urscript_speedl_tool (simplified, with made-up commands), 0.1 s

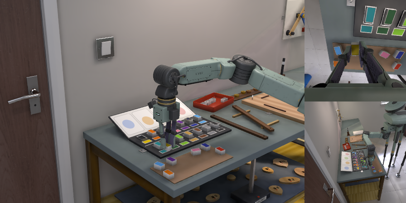R 47 620 1277, 1 100 0, 73 0 69, 21. Base. Camera 685, 0 34 94, 100 1 0

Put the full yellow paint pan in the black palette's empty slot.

speedl(in_tool([0.235, 0.058, 0.004, 0.00, -0.04, 0.09]), a=5)
rq_move(232)
set_base([0.000, 0.000, 0.00])
